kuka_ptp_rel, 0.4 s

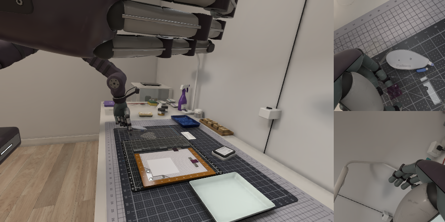R joints 13 -13 -19 127 116 43 -49, 536 -313 437, 73 67 14, 69 -72 -10, 114, tips 15 -24 137, 21 109 141, 4 109 141, -13 110 136, -28 111 118. L joints 39 38 28 96 123 -45 -64, 603 287 34, 21 -53 -82, -1 -84 54, 10, tips 15 -23 139, 15 -61 141, 7 -35 80, -9 -32 70, -22 -32 63. Torso joints 452. Camera 485 -503 366, 36 89 -27, 93 -35 8

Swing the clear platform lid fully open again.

L: PTP_REL {A1 1.17, A2 -0.10, A3 -0.02, A4 0.16, A5 0.01, A6 0.59, A7 -0.97}
L: GRIP(9.9)
